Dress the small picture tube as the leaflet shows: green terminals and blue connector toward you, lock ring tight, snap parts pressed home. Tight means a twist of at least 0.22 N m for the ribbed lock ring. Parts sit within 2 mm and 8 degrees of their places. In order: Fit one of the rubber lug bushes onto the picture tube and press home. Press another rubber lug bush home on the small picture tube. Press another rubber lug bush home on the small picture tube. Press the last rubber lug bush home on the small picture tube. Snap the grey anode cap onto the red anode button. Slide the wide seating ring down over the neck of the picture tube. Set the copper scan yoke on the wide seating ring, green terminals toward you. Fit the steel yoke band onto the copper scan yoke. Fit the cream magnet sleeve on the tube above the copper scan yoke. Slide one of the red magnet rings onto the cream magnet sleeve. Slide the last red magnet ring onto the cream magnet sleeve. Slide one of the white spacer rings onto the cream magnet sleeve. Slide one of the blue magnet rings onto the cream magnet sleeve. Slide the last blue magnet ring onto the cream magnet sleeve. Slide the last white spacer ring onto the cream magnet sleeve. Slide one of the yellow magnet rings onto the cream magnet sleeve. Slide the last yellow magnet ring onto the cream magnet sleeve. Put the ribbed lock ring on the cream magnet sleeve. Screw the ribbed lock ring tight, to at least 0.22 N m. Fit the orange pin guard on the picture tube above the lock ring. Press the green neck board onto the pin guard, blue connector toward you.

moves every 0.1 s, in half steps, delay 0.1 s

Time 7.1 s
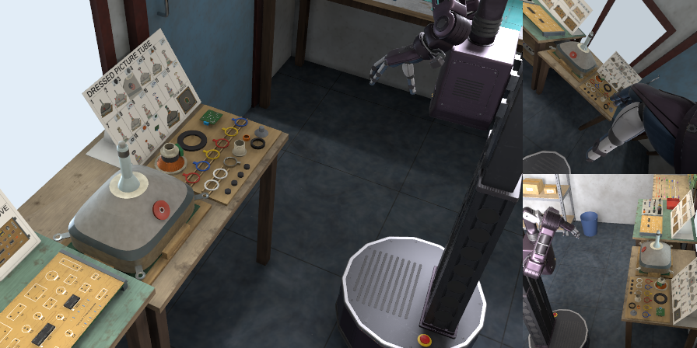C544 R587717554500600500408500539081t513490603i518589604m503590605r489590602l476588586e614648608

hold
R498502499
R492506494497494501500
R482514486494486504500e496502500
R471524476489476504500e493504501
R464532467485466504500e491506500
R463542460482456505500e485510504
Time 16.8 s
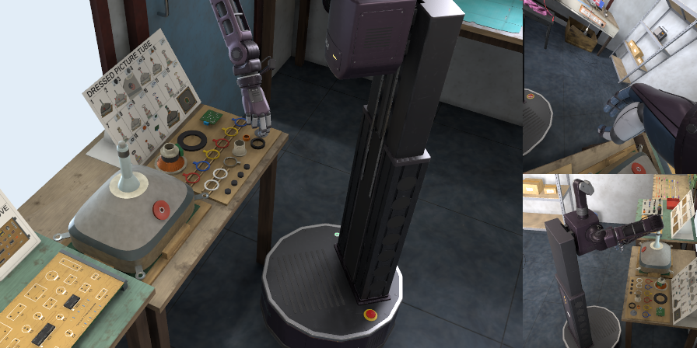C544 R508764567501600500535500406025t512521604i520559605m505559605r492534555l482533550e480671629

R475598566502506501500
R478598565500506500500
R481600564499506502500
R484602565499508502500
R488600567502508501500
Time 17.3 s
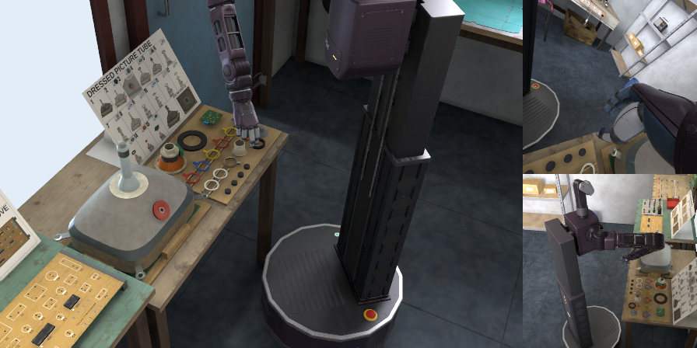C544 R502788583500600500530499405029t513519604i520560605m505560605r492534555l482533550e482691644

R490602568502506501500
R492600567502506501500
R496600564499506502500
R499600561499506502500
R501592551499506502500
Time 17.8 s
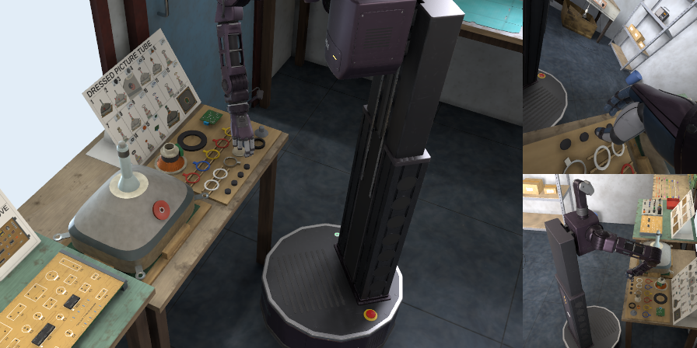C544 R500815600500600500525500403029t513519604i520560605m505560605r492534555l482533550e491713653

R502578540502506501500
R502560525
R502546514
R501526503
hold
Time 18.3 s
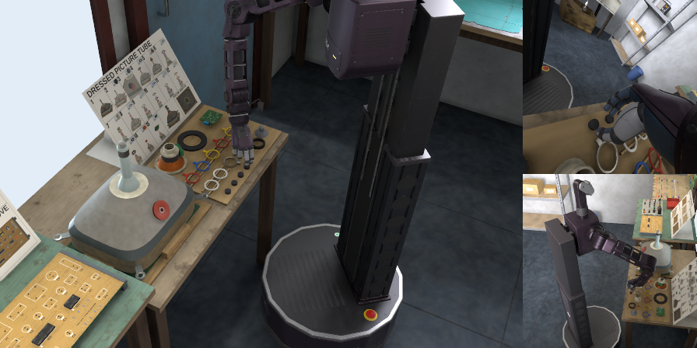C544 R500829607500600500522500403029t513519604i520560605m505560605r492534555l482533550e495722652

R501500498
hold
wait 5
R503514497
R505528498
R507532499
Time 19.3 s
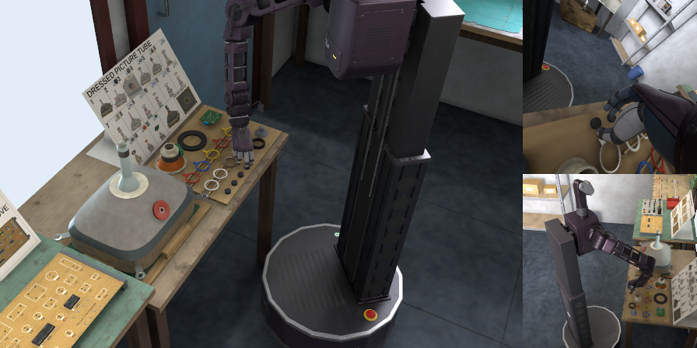C544 R500831607500600500522500403029t513519604i520560605m505560605r492534555l482533550e496724651

R503524497
R501516498
R501512498
hold
hold
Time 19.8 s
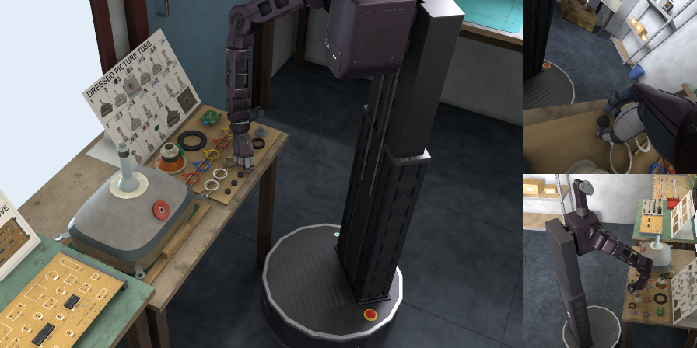C544 R501836607500600500522500403029t513519604i520560605m505560605r492534555l482533550e498729648

hold
Rt500505500i500496500m500495500
hold
R502500501t500505500i500496500m500494500
Rt500504500i500496500m500494500
Rt500504500i500496500m500494500
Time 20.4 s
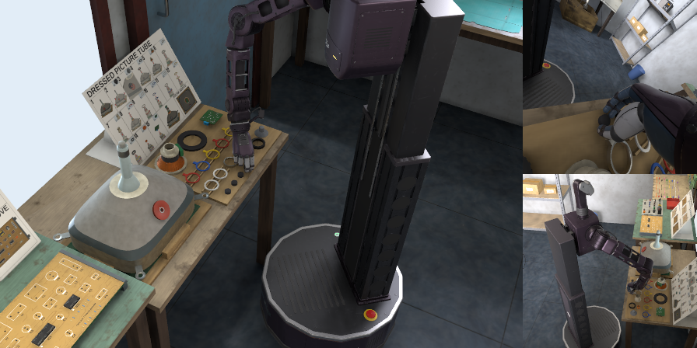C544 R501836607500600500522500403018t513524604i520556605m505554605r492534555l482533550e498729648

Rt500504500i500496500m500494500
Rt500499500i500495500m500500499
Ri500495500m500500499
Rt500503499i500499500m500497499
Rt501509498i500499499m500495499r500500499
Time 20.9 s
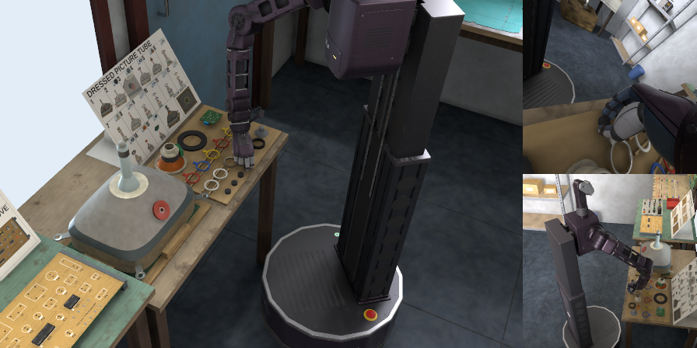C544 R501836607500600500522500403016t512523605i520551606m505552605r492534555l482533550e498729648

Rt501513497i499498498m500494498r500500497l501500498
Rt501512497
Ri499497499
R501500498m499494498r500500498l501500498
Rr500500498
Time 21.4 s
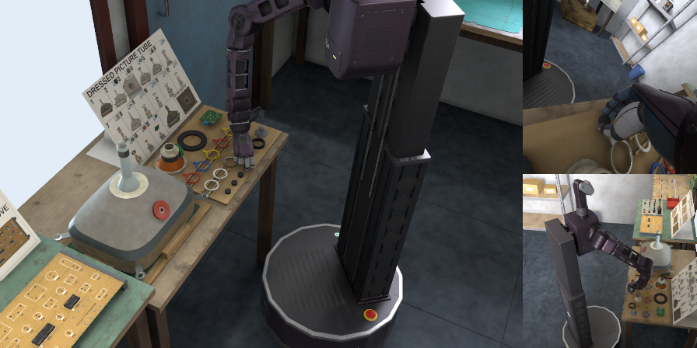C544 R501836607500600500522500403013t513525604i520552605m506551605r492534553l483533548e498729648

Ri500496499r500500498l500500498
Rr500500498l500500498
Rm500493497r500500498
Ri499496499r500500498l500501498
Rt500511497r500501498
hold
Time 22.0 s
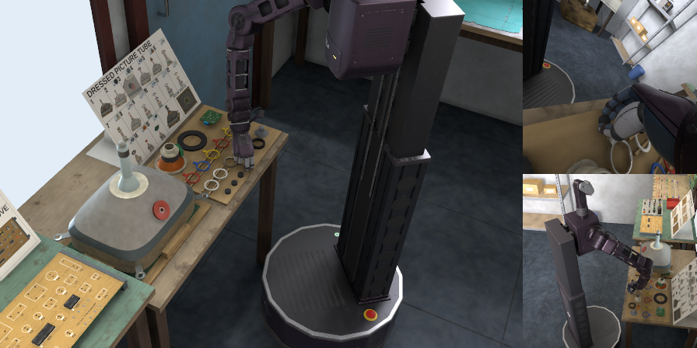C544 R501836607500600500522500403013t513525604i520551605m505551605r492533549l482533545e498729648

Rl500501499
Rt500512497r500501499l500501499
hold
Ri499495499l500501499
Rm500492497r499501499
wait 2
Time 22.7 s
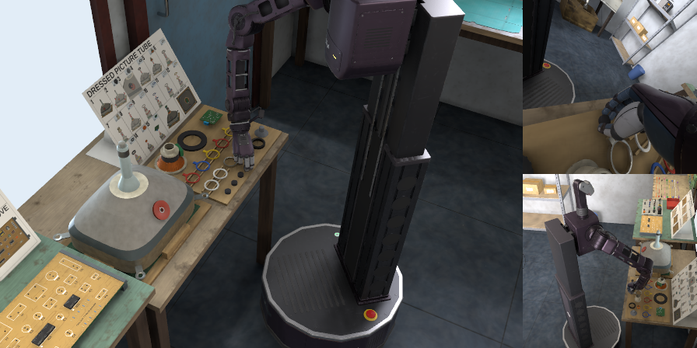C544 R501836607500600500522500403013t513525605i519551605m505551605r492535547l482535543e498729648

R501496498
R501490498
R501480498
R501474498
R498462495500502500500
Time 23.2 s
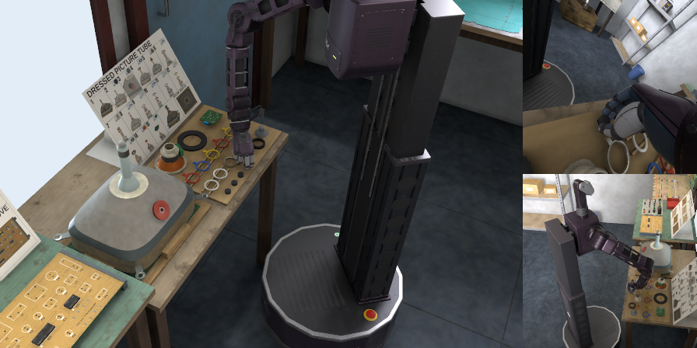C544 R501833607500600500522500403013t513525605i519551605m506551606r491536547l482535543e498728649

R496454489500504500500
R485444476500508500500
R472440459500512500500
R458438437500516500500
R450444425500516500500
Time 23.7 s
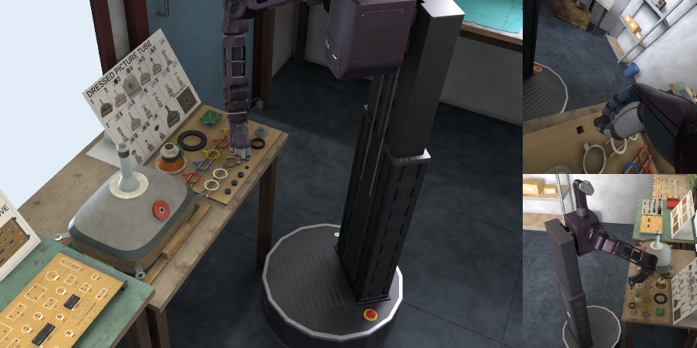C544 R497821601500600500516500401013t513525605i519551605m506551606r491536547l482535543e494719653

R443452416500518500500
R439460410498518499500
R438470407500520500500
R438478407500518500500
R438490409500518500500
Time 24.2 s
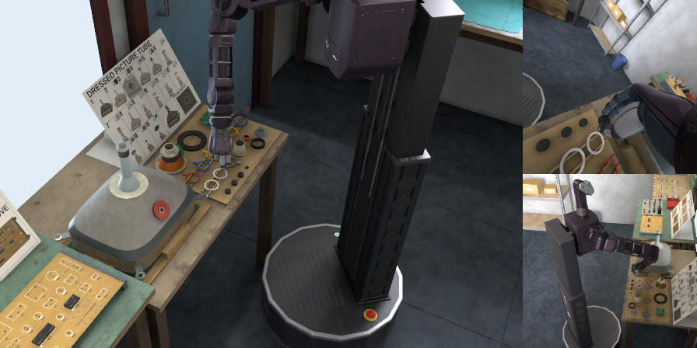C544 R481811579500600500500500400013t513525605i519551605m506551606r491536547l482535543e485712638

R440502412499518502500
R451520428499516502500
R465532445499512502500
R480538467500508500500
R492536483
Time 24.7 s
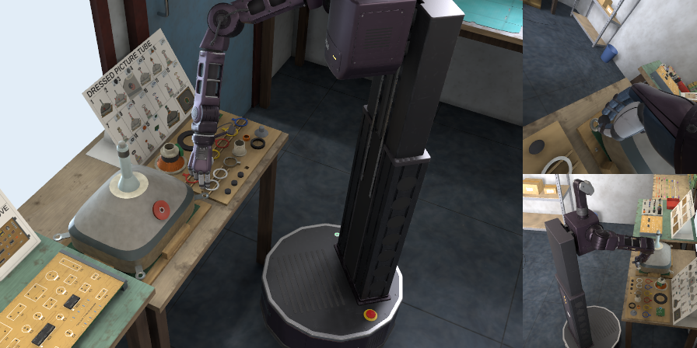C544 R470816563501600500488500401013t513525605i519551605m506551606r491536547l482535543e485716619

R498522495
hold
hold
hold
R502510501496500505500
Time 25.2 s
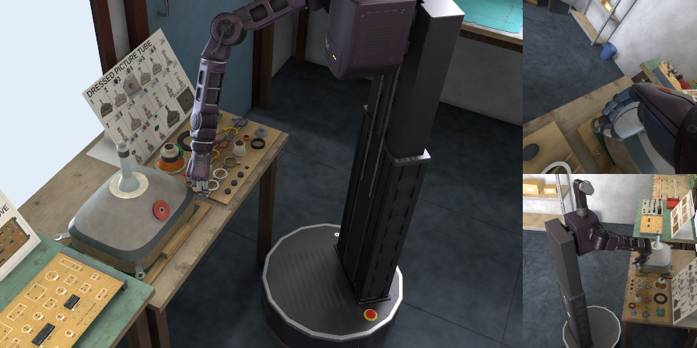C544 R470819563501600500488500401013t513525605i519551605m506551606r491536547l482535543e486719617

R501520503495502507500
R501522503496502505500
R500514500t499513496i500496498m499492496r500501500
R502510496
R503508499499500502500
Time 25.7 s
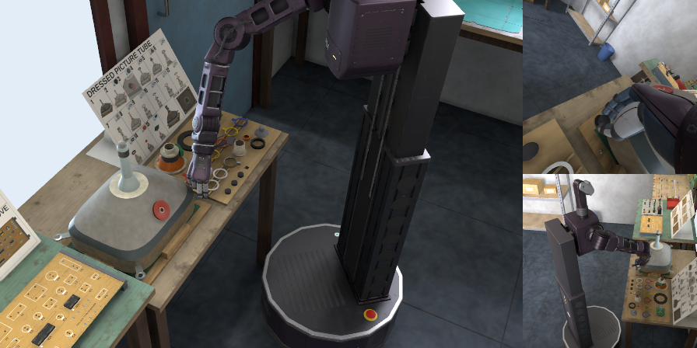C544 R469822563498600497487497401013t513525605i520551605m505550605r491536547l482535543e489723619

hold
hold
hold
Rt500509498i499498500m500494498
Rt500503499i500499500m500498499
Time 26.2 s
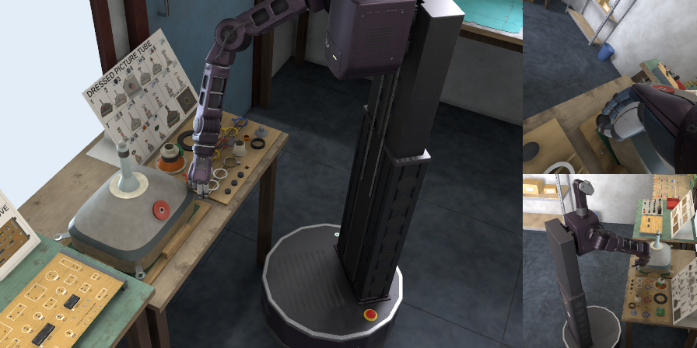C544 R470823563497600497487497401013t512525605i520551605m505550605r491536547l482535543e490725619

Rt500499500i500501500m500501500
Rt500497500i500503500m500503500
Rt500495500i500505500m500505500
R501500498t500493500i500509500m500509500r500498502l501498502
R501500498t500495500i500506500m500507500r500499502l500499502
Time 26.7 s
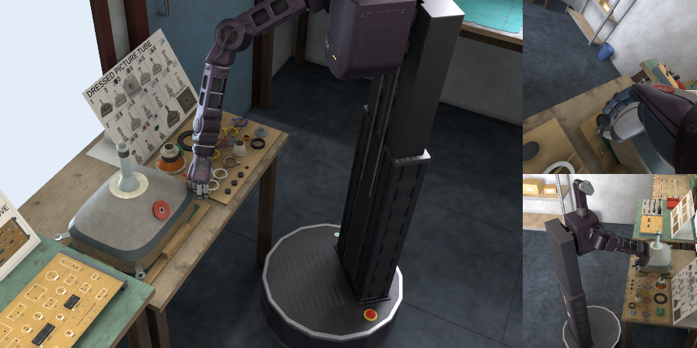C544 R469823563497600497487497401021t512521605i520555605m505555605r491536547l482535543e490725619

Rt500498500r500498506l500498505
Rm500501500r500499503l500499503
Rl500500502
Rr500500502l501499502
hold
Rl501499502
Rr500500502
R503496499
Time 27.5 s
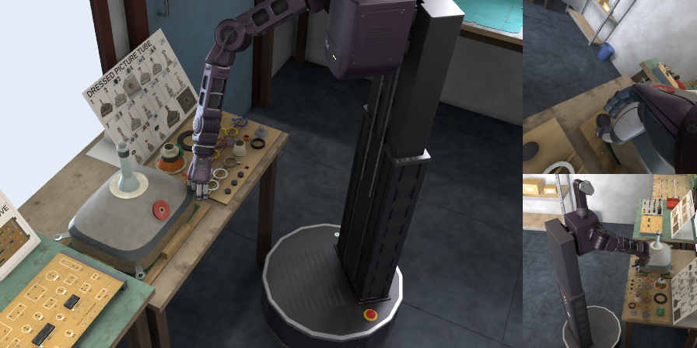C544 R469823563497600497487497401029t512518605i520560605m505560605r491534554l482532549e490725619

R503490499l500501501
R501482498r500500501
R502480501
R503482503501500498500
R503488512503500497500
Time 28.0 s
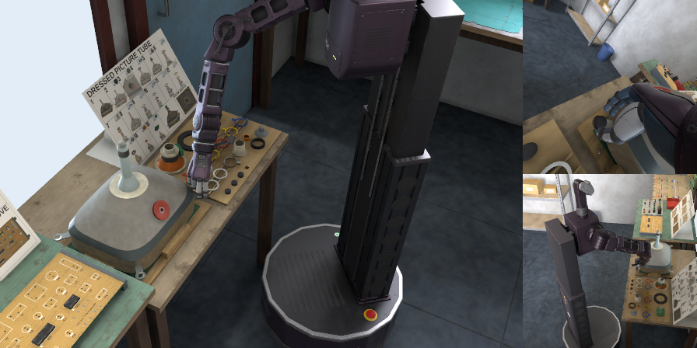C544 R469820563497600497487497401029t512518605i520560605m505560605r492534555l482533550e488723620

R503492517
R504498521505500498500
R505502522
R504506515503500497500
R502510505
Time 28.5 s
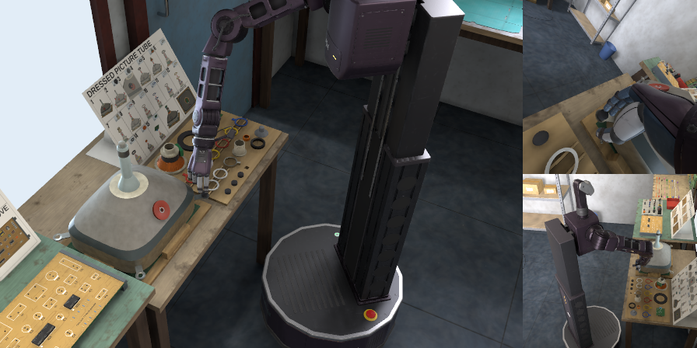C544 R470820568499600500487500401029t512518605i520560605m505560605r492534555l482533550e487720623

R501514498
R501516498
R503518499
R504522502i500502501
R504524502
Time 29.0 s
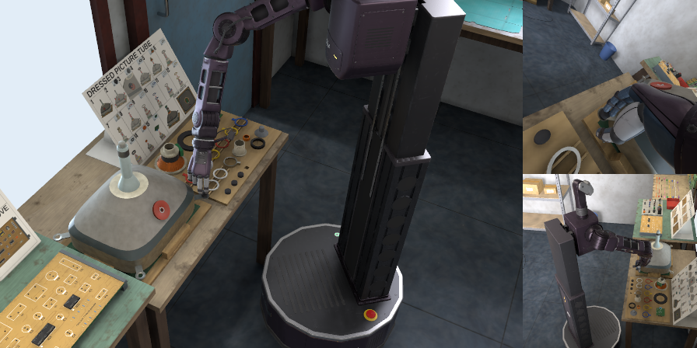C544 R470821568500600499487499401027t512518605i520558604m505558604r492534555l482533550e488721621

R503524503i500504502m500503502
R502524505m500504502
R502522505i500506502m500505502
R502514505i500507502m501506502
R502504505
R501494503i500507502m501506502
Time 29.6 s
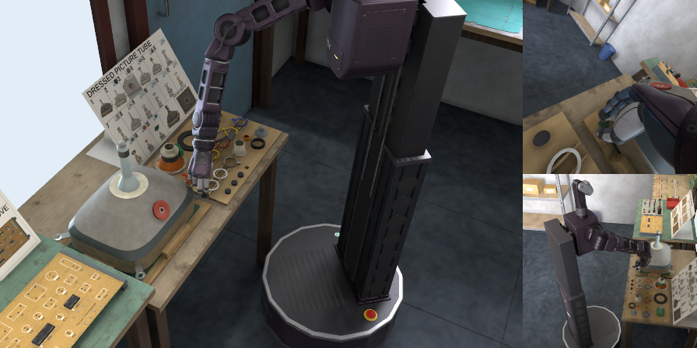C544 R470821568500600498487498401027t512518605i520558604m505558604r492534555l482533550e488722621

R503486499i500506502m500505502
R502486496m500502501
Ri500498500m500498500
Ri500496499m500496499
hold
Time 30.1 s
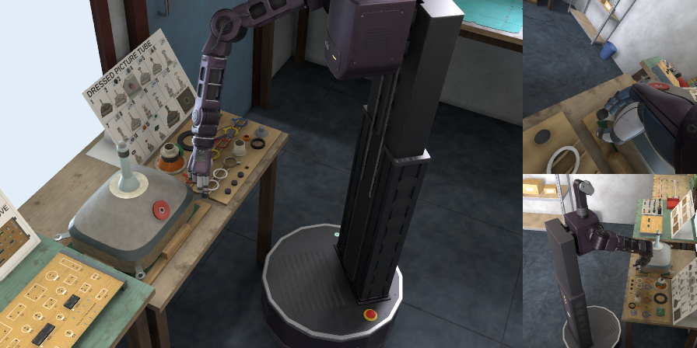C544 R470819568500600500487500401033t512518605i520565607m506564606r492534555l482533550e487719623

Ri500498499
R503494499
R503480499
R507468505500498500500
R516458514500494500500
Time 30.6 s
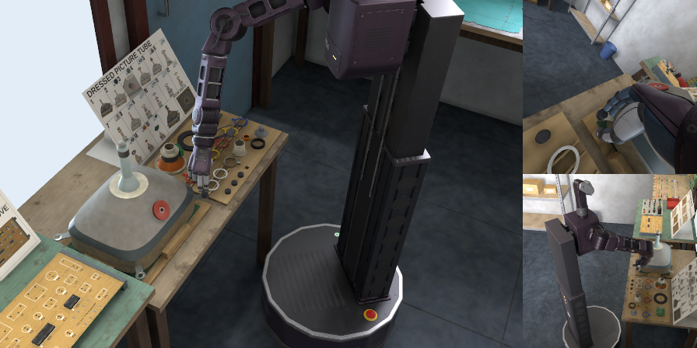C544 R470817568500600500487500401030t512518605i520560605m506560606r492534555l482533550e485717625

R535468531500486500500
R557492549500476500500
R572524565500470500500
R575544568500466500500
R567556560500466500500
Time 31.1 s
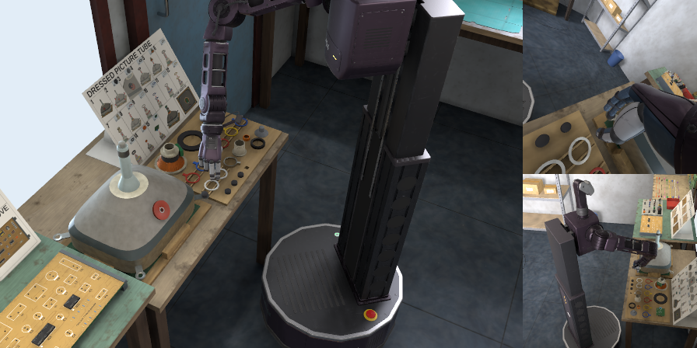C544 R481815579499600500503500400030t512518605i520560605m506560606r492534555l482533550e486716636

R553558548500470500500
R538554532500478500500
R521544518
R510532507500496500500
hold
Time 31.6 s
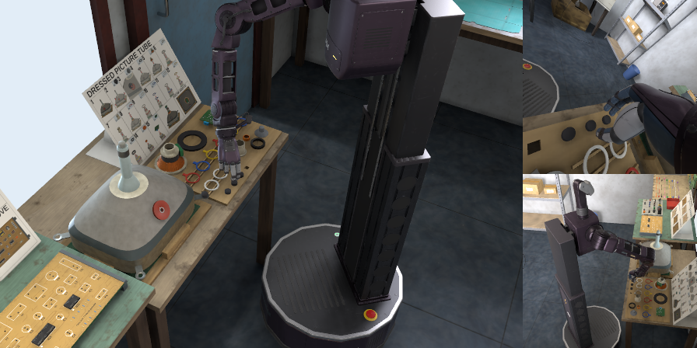C544 R491828588499600499521500402030t512518605i520560605m506560606r492534555l482533550e490724635

hold
R501500498
hold
R501502498
R503514499503500499500
R503528497
R502532496
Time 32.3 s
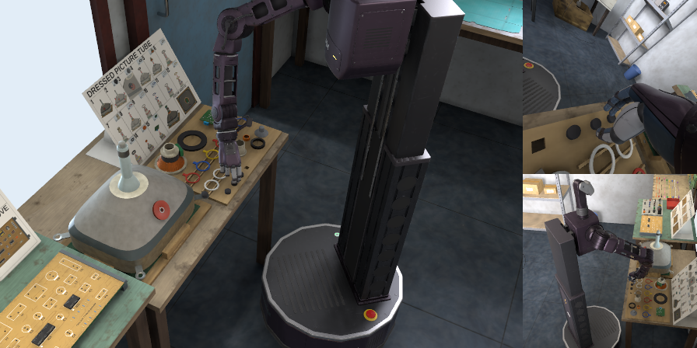C544 R491830588500600500522500402030t512518605i520560605m506560606r492534555l482533550e491725634

R501528498500500500500
R501518498
R502512501
hold
hold
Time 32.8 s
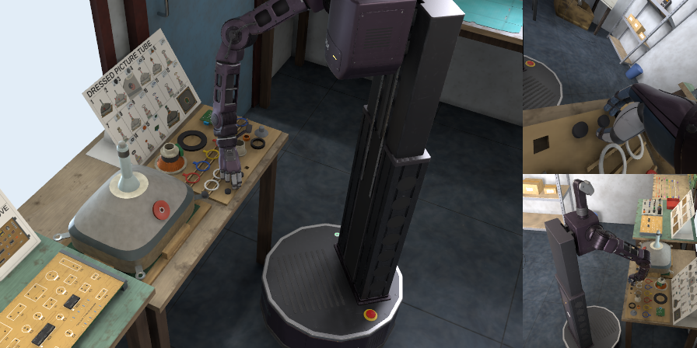C544 R491836588500600500522500402030t512518605i520560605m506560606r492534555l482533550e494730631

hold
Rt500506500i500494500m500494500
R503502499
Rt500506500i500494500
Rt500506500i500494500m500494500
Ri500494500m500494500
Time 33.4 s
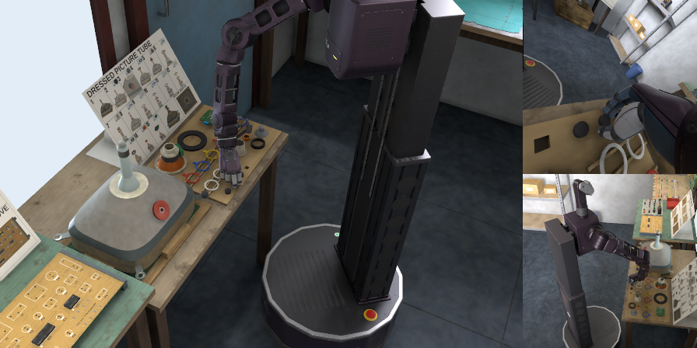C544 R491836588500600501522501402019t512522605i520554606m506554606r492534555l482533550e494730631

R501502498t501507500i500494500m500494500
Rt501509499m500499499
Rt501508498i500497499m499497499
Rt501513496i499496498m499495497r500500498l500500498
Rt501516495i499494497m499493497
Rt501515495i498493497r500500497l501500498
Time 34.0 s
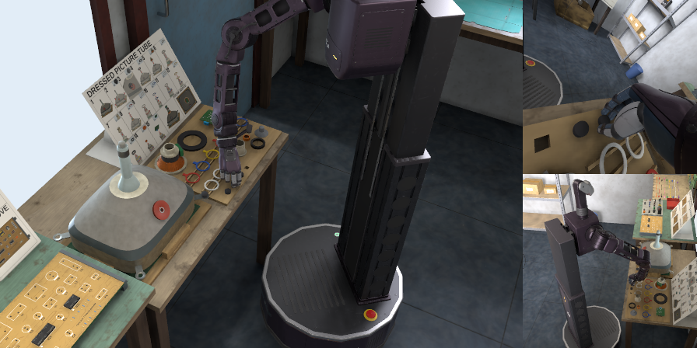C544 R491836588500600501522501402013t512525605i520551606m505551605r492534555l482533549e494730631

Rm500493497l501501498
Ri498493498r500500498
hold
Rr500500498l500500498
hold
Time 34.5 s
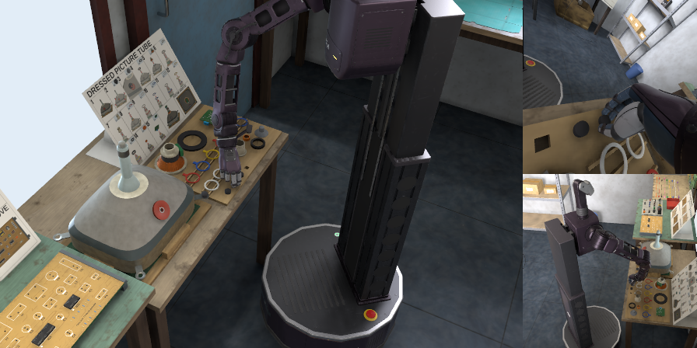C544 R491836588500600501522501402013t512525605i520550605m505550605r492534552l482534547e494730630

hold
R501496498i499493498r500500498l500500498
R501492498
R501482498
R503474499r500501498l500501499
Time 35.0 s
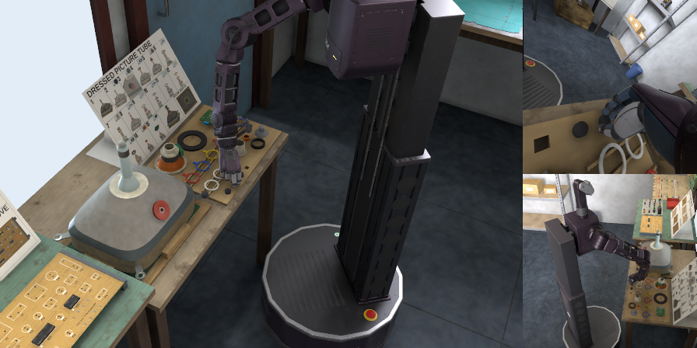C544 R491834588500600500522500402013t512525605i520550606m505550605r492534549l482534544e493729631

R500464500
R503458499
R501452498
R503448499
R501454498
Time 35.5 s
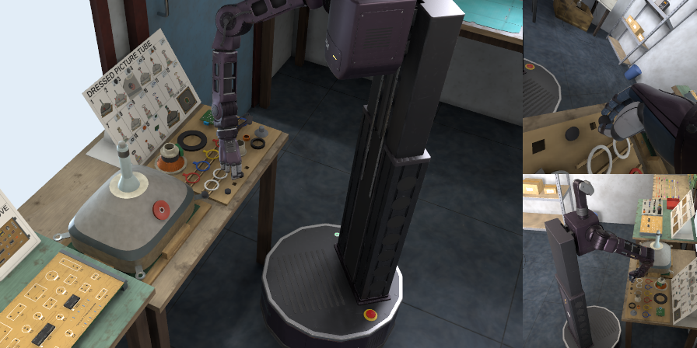C544 R491826588500600500522500402013t512525605i520550606m505550605r492535547l482535543e490722636

R503464499
R503480499t500514496r500501499
hold
R501498498
hold
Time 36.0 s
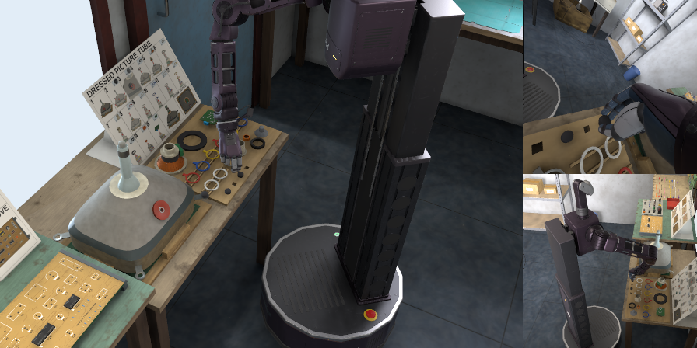C544 R491820588500600500522500402012t511525605i520550606m505550605r492536547l482535543e487716639

hold
B500501503
B502505513
B504511528
B506517544
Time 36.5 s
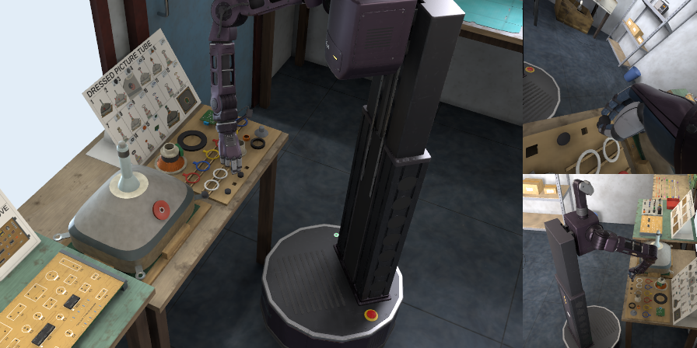C544 R491819585500600500524500403012t511525605i520550606m505550605r492536547l482535543e486716637

B507521556
B509525566
B509528573
B509529576
B509528575
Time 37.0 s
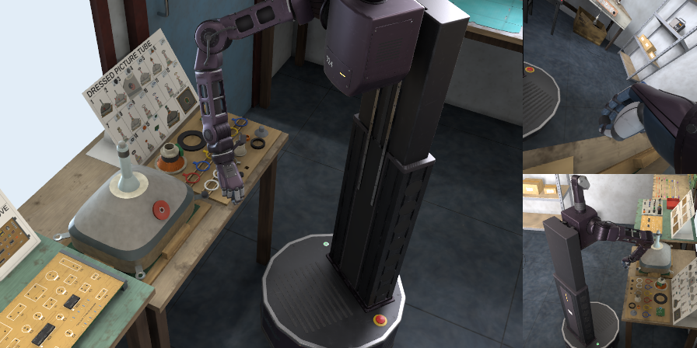C544 R493820547500600500548500412012t511525605i520550606m505550605r492536547l482535543e476716595

B509527571
B508525565
B507522557
Rt502514496i499492497 B506517544
B504511529
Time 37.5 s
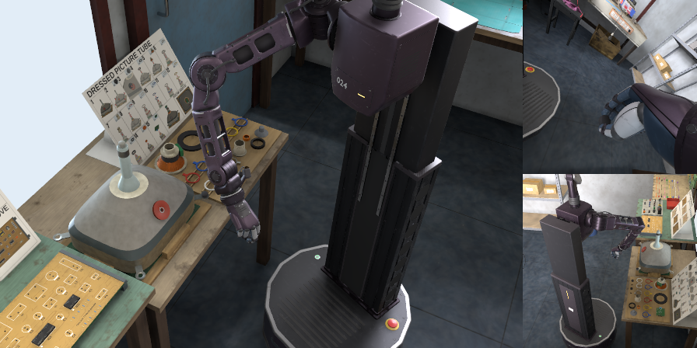C544 R503820518500600501565501424012t511525605i520550606m505550605r492536547l482535543e476716564

B502505514
hold
hold
hold
hold
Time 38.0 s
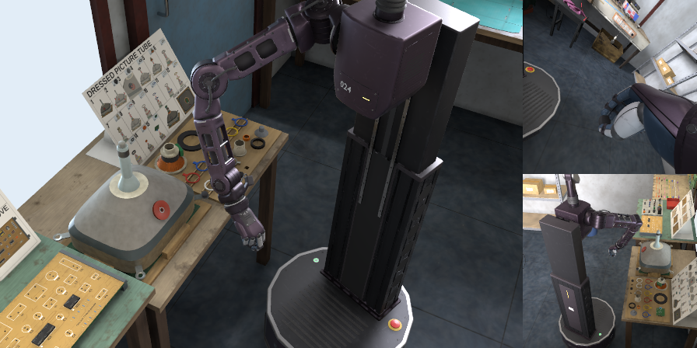C544 R505820513500600500568500426012t511525605i520549605m505550605r492536547l482535543e477716555

hold
R503502499
R502510501e499510502
R502524501e499524502
R502540501e500540500
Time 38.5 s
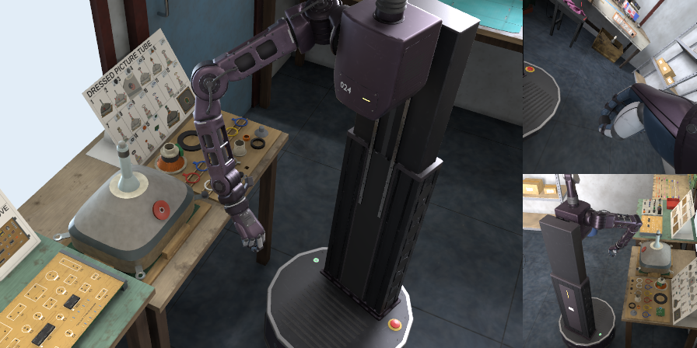C544 R505821513500600500568500426012t511525605i520549605m505550605r492536547l482535543e477717555

R501552498e503552499
R503560499t503514496e505558498
R503554499e503554499
R502550501e500550500
R500548500t502513497i498493498m500494498e499548502
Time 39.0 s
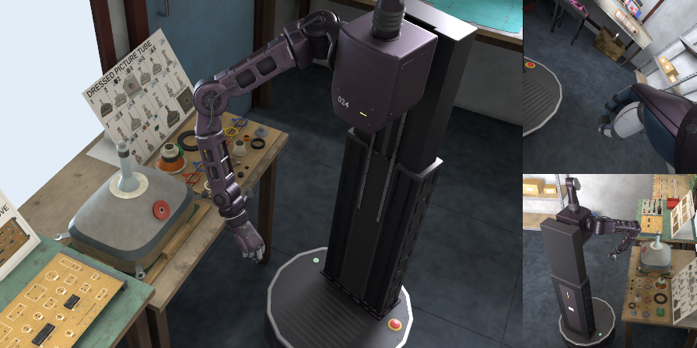C544 R505833513500600500568500426012t512525605i520549605m505550605r492536547l482535543e477729555

R502546501t502511497i498494498m500495498e499548502
R503546499e500548500
R503546499e500548500
R501546498e500546500
R502546501e499546502
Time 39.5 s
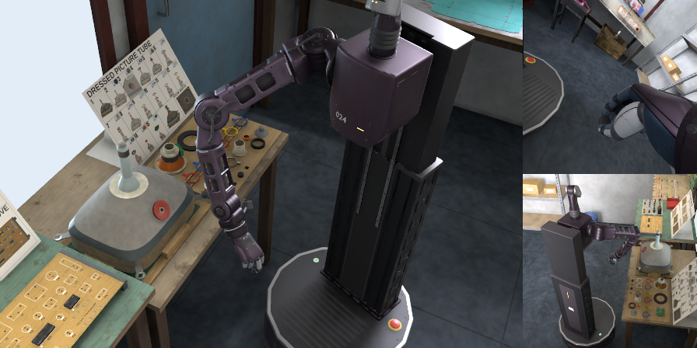C544 R505846513500600500568500426013t512524605i520550606m505550605r492536547l482535543e477742555

R502540501e497542503
R502526501e494530504
hold
hold
hold
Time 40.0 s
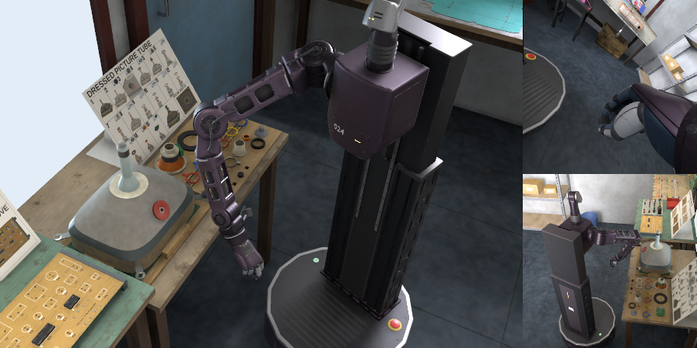C544 R505852513500600500568500426013t512524605i520550606m505550605r492536547l482535543e476748555

hold
hold
R491494496500502500500t500511498r500500501
R479486493500504500500
R472480490500512500500
R472480490500522500500
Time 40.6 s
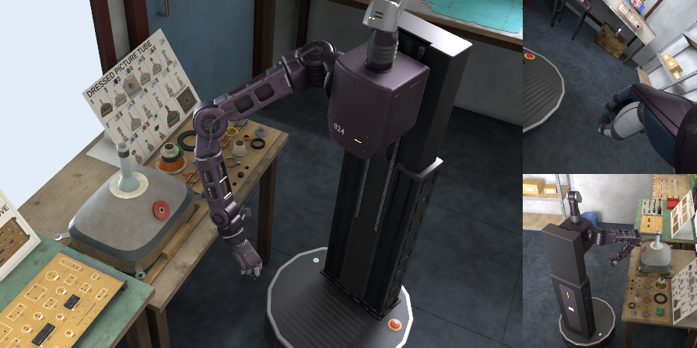C544 R503850512500600500567500426013t512524605i520550605m505550605r492536547l482535543e476747555

R467478490500532500500
R462474487500540500500
R458472486500542500500
R456470485500544500500
R456470487500544500500
